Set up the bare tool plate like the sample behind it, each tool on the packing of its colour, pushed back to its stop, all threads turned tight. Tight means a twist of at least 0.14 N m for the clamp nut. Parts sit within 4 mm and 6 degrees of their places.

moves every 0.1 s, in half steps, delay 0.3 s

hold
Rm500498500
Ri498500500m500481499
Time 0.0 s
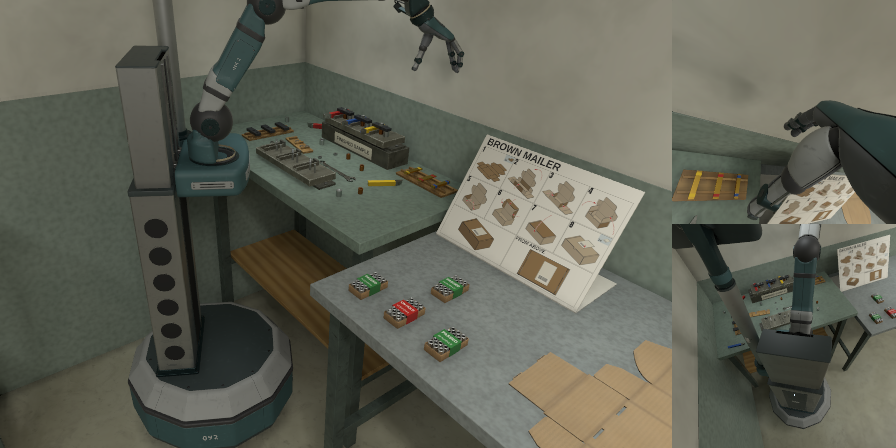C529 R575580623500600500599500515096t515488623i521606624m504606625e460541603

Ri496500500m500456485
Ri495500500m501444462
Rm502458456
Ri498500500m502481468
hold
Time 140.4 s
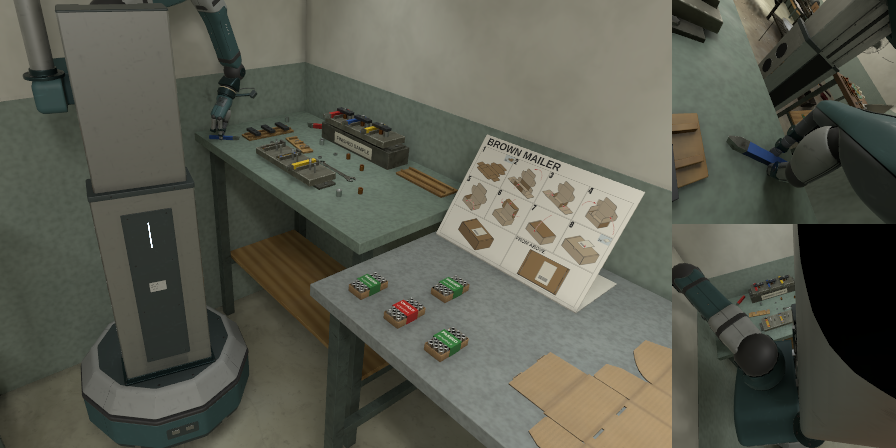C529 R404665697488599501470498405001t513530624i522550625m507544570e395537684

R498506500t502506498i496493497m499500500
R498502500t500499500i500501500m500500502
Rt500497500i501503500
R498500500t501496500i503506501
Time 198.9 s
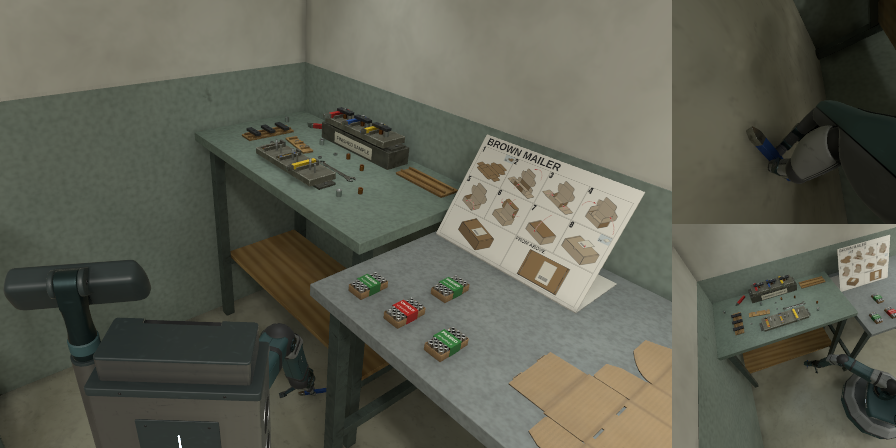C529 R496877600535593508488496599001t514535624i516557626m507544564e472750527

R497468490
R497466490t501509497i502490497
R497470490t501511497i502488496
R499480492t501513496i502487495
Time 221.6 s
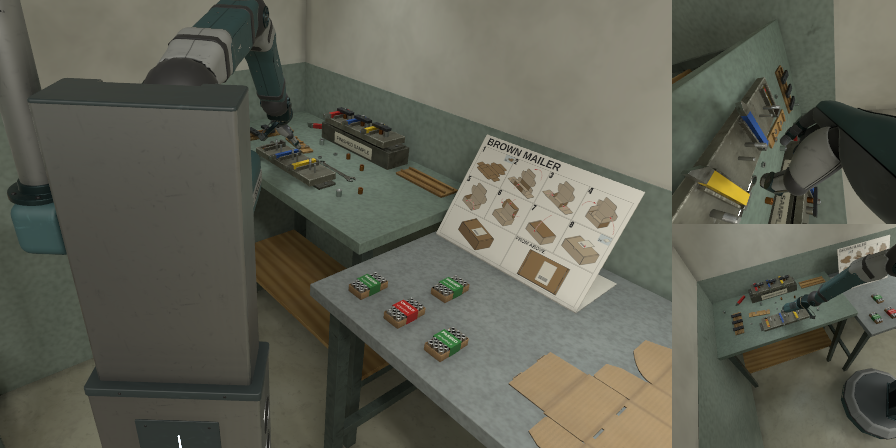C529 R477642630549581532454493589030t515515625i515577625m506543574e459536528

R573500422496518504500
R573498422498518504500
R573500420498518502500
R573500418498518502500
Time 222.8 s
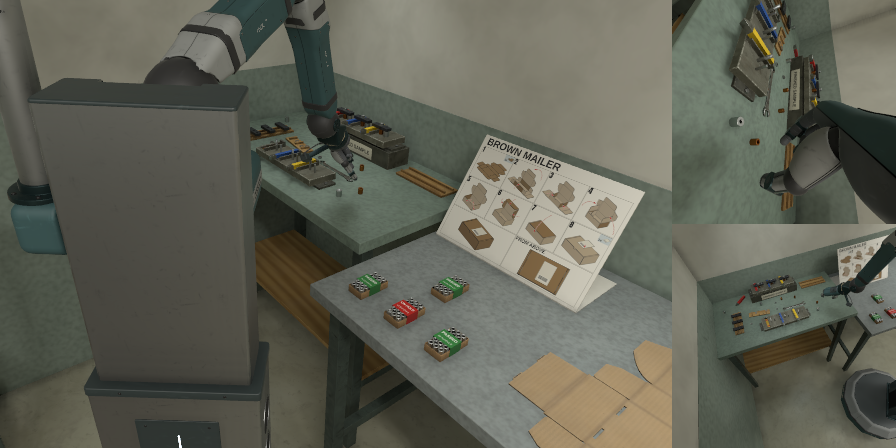C529 R521642579551586509492494600030t515515625i515577625m506543574e483517513

R575500419500524502500
R573500420500524502500
R573500420500524504500
R573498418498524504500
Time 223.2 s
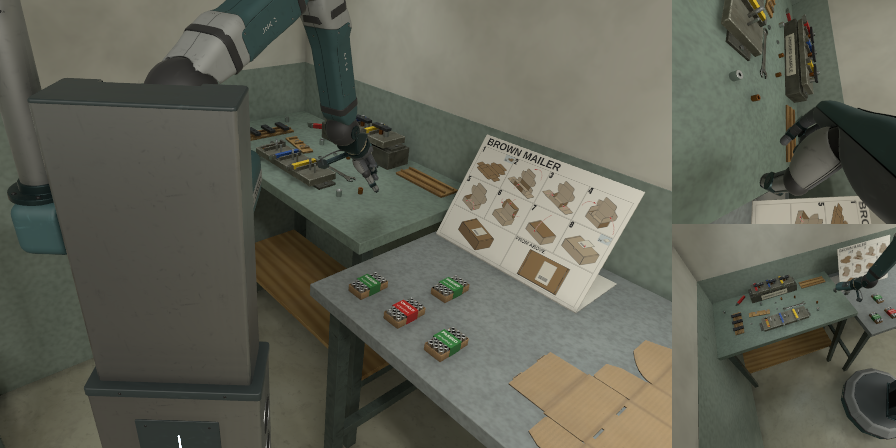C529 R536642562549587500509495599030t515515625i515577625m506543574e491514506

R573498418500524502500
R573498418500524502500
R571500420500522502500
R565500428500520502500
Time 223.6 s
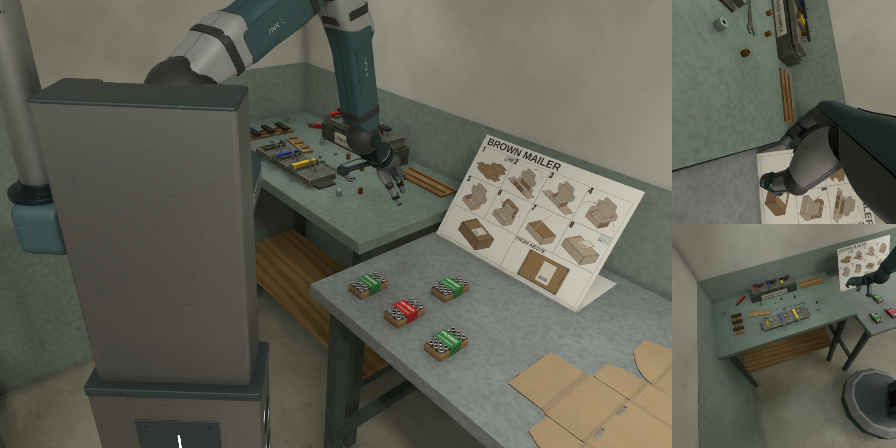C529 R550642545545589492526495596030t515515625i515577625m506543574e500513498

R558500434500520504500
R548498445500516502500
R539498456500512500500
R528500468500508500500
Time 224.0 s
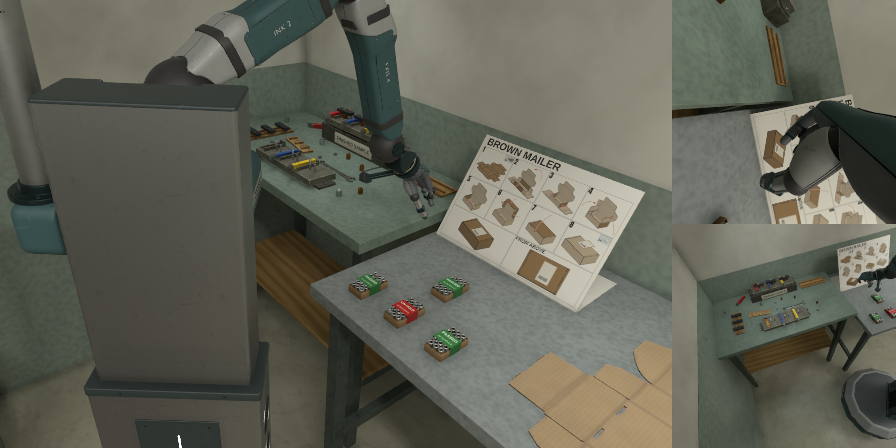C529 R565642529542590485542496591030t515515625i515577625m506543574e507513489

R517500479500506502500
R509500489
hold
hold
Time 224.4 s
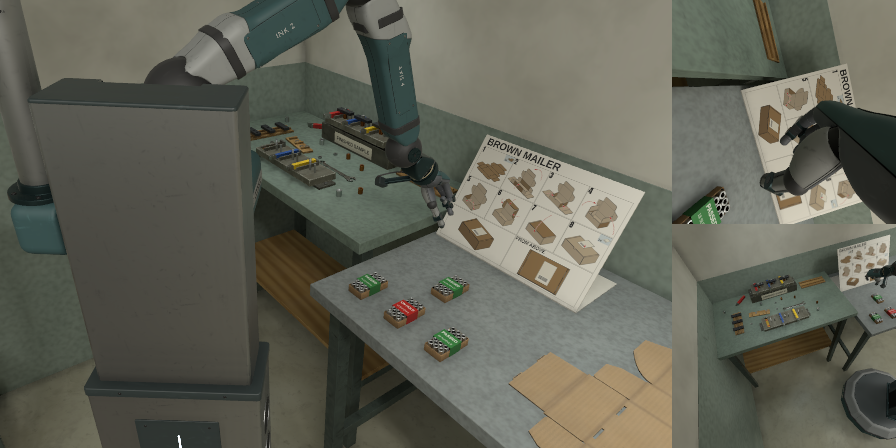C529 R573642519539590481550496586030t515515625i515577625m506543574e511514484

hold
B497500504
B490500517
B480499535
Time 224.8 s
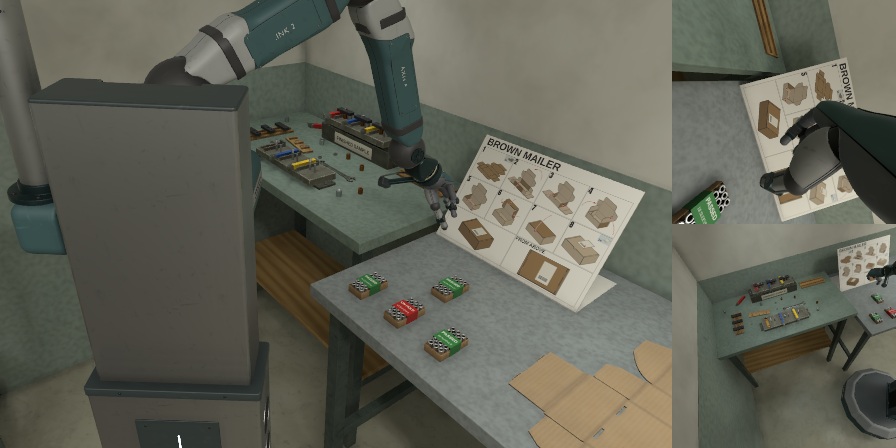C529 R574642518538590481552496585030t515515625i515577625m506543574e511514483

R498498498 B470499551
B463498560
R500500500 B461498565
B463498563
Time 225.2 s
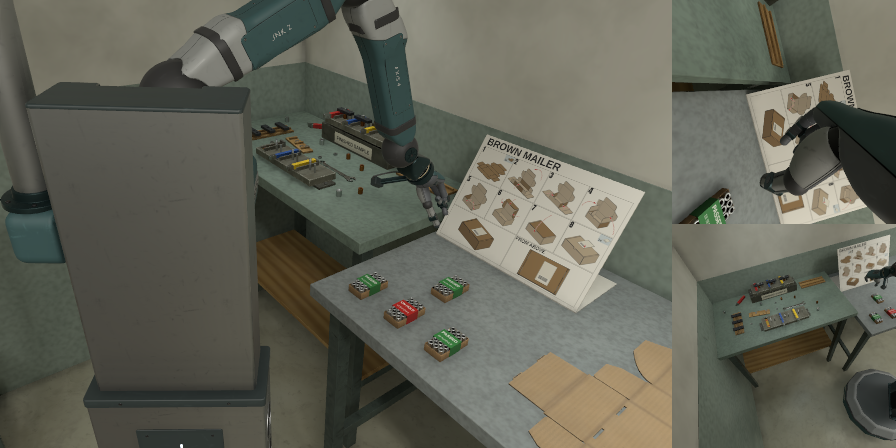C529 R568642521539590483546497589030t515515625i515577625m506543574e508514482

R500500502 B468498553
B476499540
B487499521
R500502502 B498500506
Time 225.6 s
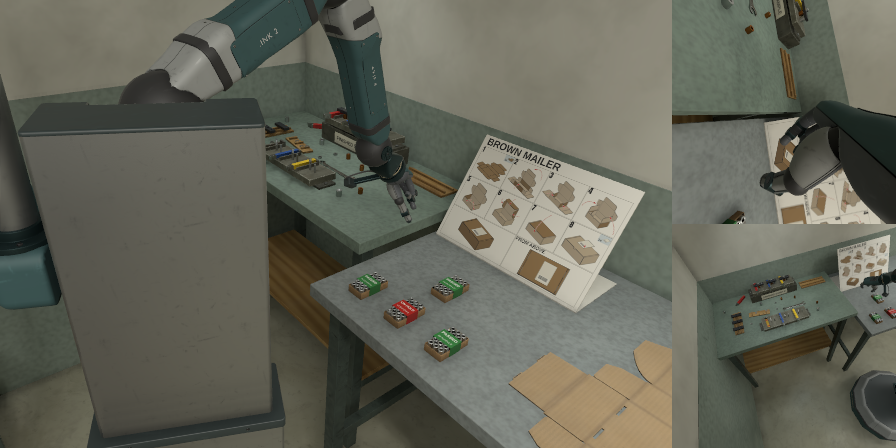C529 R550642526542590491528496596030t515515625i515577625m506543574e499514477

R502502502 B506500500
B513500500
B519500502
B525500503
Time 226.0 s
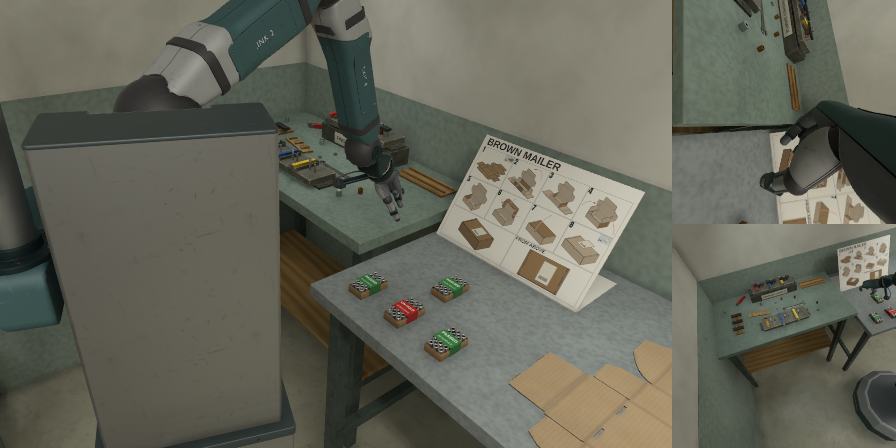C529 R545642527542590493523496597030t515515625i515577625m506543574e496514474

B531500504
B538500504
B543500505
B547500505
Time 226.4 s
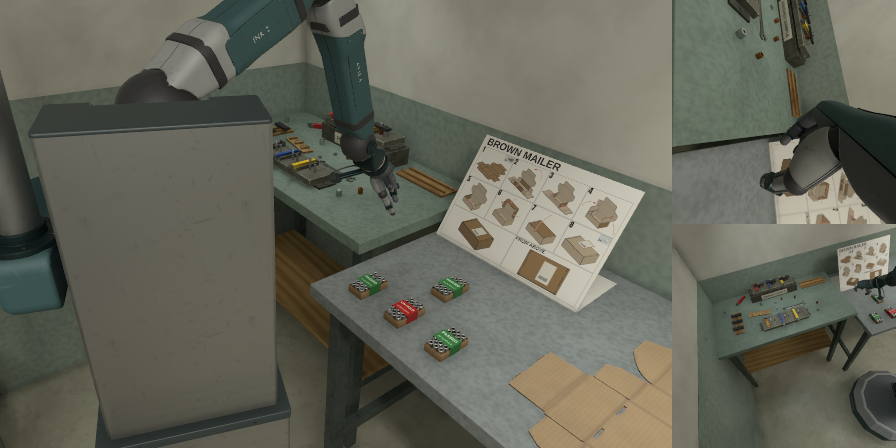C529 R542642535542590493523496597030t515515625i515577625m506543574e493514481

B552500505
B557500505
B562500505
B565500506
